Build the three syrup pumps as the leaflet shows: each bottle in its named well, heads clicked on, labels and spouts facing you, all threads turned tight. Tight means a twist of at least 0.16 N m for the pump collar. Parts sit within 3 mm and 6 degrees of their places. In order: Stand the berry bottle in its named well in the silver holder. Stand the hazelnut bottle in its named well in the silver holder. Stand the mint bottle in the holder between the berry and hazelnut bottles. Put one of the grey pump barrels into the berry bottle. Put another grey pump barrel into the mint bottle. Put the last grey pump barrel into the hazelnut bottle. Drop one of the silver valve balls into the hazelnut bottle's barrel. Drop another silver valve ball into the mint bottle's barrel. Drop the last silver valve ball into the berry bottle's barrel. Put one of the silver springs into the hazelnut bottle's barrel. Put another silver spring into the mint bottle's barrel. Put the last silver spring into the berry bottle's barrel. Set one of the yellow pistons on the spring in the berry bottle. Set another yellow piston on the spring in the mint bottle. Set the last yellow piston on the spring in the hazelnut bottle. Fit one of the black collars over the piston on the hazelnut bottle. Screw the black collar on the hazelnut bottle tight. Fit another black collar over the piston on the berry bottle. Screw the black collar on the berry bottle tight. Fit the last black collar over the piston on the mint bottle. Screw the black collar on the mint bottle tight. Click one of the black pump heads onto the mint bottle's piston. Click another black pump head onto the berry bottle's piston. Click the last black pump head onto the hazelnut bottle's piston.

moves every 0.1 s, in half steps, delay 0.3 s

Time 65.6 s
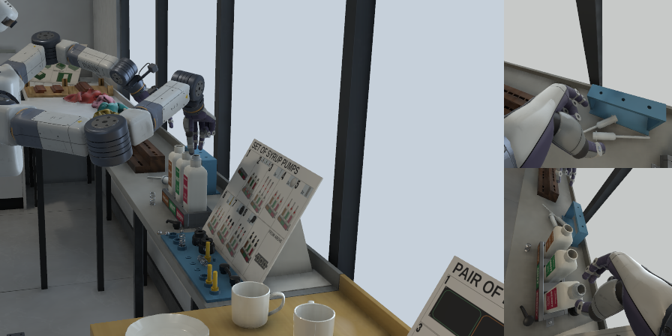C514 R462603721502600504521495598038t515521625i523573625m507573625r490540566l479539559e423579625 L427607821535589471455489411048t515497624i515410625m506456574r490460566l478461560e322549845

R475470389499544502500 L520506498501500483500t500491500i500510500
R477472390499544502500 L526516503502500487500t500492500i500504500
R475470391499542502500 L525524505502498491500t500498500i500503500
R475470391499542502500 L518532505t500501500i500501500
R475472389499542502500 L516534506t501495499i501508499m500500499r500500499l501500499e516526504
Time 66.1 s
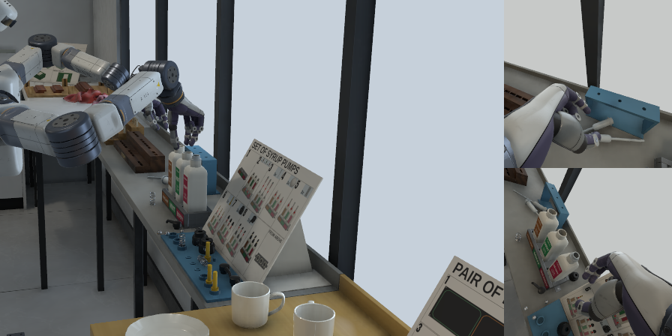C514 R457594696502600503552497585038t515521625i523573625m507573625r490540566l479539559e409574605 L425607818545585473455495411022t515479624i515428625m506456574r490460566l478461560e319551846

R475470389499542502500 L514536506501500498500t500499500i500501500m500500501r500500501l501500500
R476472392497542503500 L514536506t500492498i500507498m500500499r500500499l500500499
R479472402497540503500 L514536504t499501500i499498500m500500501r500500501l500500501
R482478413499534502500 L514534504l500500501
R487484437498524501500 L514536506499500498500t500503501l501500500
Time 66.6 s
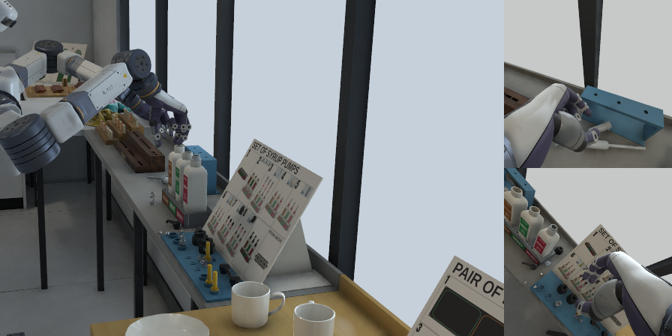C514 R451587668501600502579498561038t515521625i523573625m507573625r490540566l479539559e390574589 L430615820549583474456498410013t515474624i516434625m506457573r490460566l479461559e323556847

R492490459498516501500 L514536506
R497494482 L514536506l500500499
L516534506
R500500500 L516536504501500498500e520512496
L514536504
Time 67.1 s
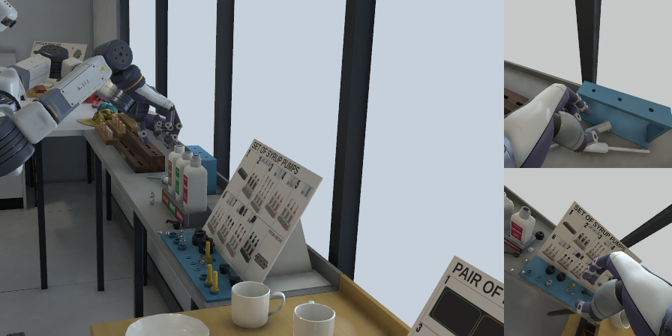C514 R446582649501600500593499538038t515521625i523573625m507573625r490540566l479539559e379575584 L434624821550583474455498410015t515475624i515432625m506457574r490460566l479461560e327561847

L514534504
L514534506
L514534506499500498500
L514536504
L512532505
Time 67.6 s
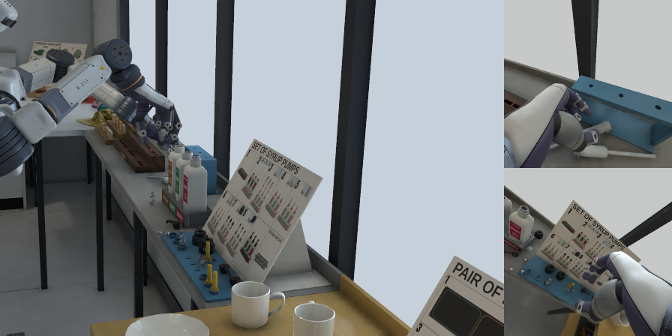C514 R446582649500600500593500538038t515521625i523573625m507573625r490540566l479539559e378575583 L437633822551582474455499410015t515475624i515432625m506457574r490460566l479461559e332564846

L512528505e515510495
hold
L502506501
L500500500501498498500
hold
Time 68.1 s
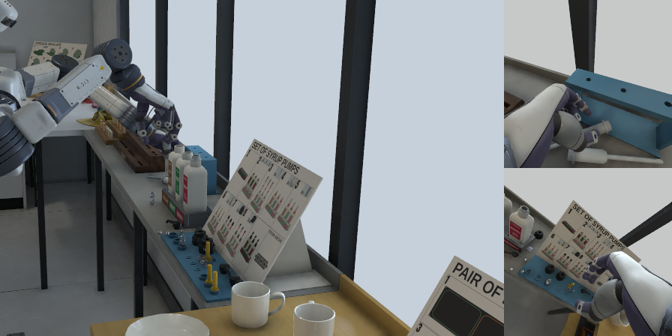C514 R446582649500600500593500538038t515521625i523573625m507573625r490540566l479539559e378575583 L440640823551582474455499411015t515475624i515432625m506457574r490460566l479461559e335569845

L500500500500500500500
L500508500
L502518499
L502532499e502532501
L502542501e504542501
